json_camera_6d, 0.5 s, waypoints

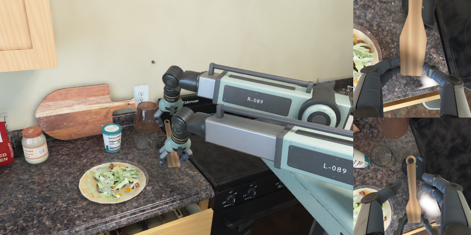R -31 23 1156, -8 66 75, 99 -5 15, 42, tips 0 -30 145, 12 29 147, -12 29 147. L -10 161 1074, -13 64 76, 98 -2 19, 43, tips 0 30 145, 12 -31 147, -12 -30 146. Camera 707, 5 -89 -45
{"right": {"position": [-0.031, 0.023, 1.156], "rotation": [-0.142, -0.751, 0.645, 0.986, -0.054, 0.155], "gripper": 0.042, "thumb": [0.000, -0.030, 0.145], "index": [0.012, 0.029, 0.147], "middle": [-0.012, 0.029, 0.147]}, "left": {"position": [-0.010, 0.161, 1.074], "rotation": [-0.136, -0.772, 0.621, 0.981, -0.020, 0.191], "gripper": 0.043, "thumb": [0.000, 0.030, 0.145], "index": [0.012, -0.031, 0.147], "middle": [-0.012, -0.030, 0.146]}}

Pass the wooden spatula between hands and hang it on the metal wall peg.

{"right": {"position": [-0.033, 0.042, 1.178], "rotation": [-0.143, -0.747, 0.650, 0.987, -0.055, 0.154], "gripper": 0.035, "thumb": [0.000, -0.026, 0.145], "index": [0.012, 0.025, 0.146], "middle": [-0.012, 0.025, 0.146]}, "left": {"position": [-0.010, 0.161, 1.074], "rotation": [-0.136, -0.772, 0.621, 0.981, -0.020, 0.191], "gripper": 0.028, "thumb": [0.000, 0.014, 0.140], "index": [0.012, -0.018, 0.143], "middle": [-0.012, -0.019, 0.143]}}
